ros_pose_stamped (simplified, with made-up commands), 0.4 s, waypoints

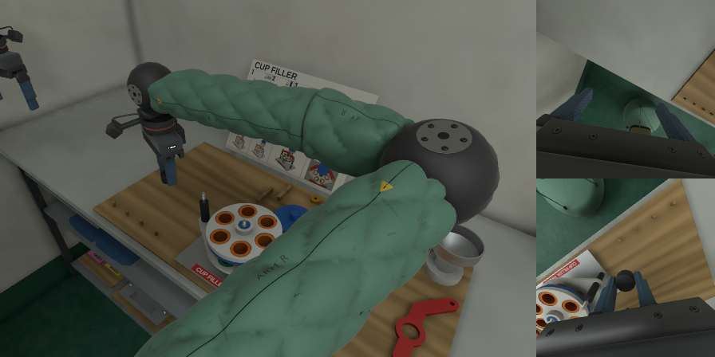R 668 -59 169, 0 0 -100, 58 81 1, 31. L 714 405 237, 0 0 -100, 0 -100 0, 110. Base. Camera 167 -450 647, 75 24 -62, 33 -94 4
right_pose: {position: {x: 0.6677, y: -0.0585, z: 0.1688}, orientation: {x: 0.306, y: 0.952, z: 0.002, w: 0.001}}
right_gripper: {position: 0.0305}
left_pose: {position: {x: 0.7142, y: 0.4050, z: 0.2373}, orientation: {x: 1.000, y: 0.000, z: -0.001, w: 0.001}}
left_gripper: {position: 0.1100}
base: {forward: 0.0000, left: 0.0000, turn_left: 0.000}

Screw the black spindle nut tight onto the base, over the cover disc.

right_pose: {position: {x: 0.6431, y: -0.1563, z: 0.2068}, orientation: {x: -0.062, y: 0.998, z: -0.002, w: -0.001}}
right_gripper: {position: 0.0206}
left_pose: {position: {x: 0.7137, y: 0.4046, z: 0.2378}, orientation: {x: 1.000, y: 0.000, z: -0.001, w: 0.000}}
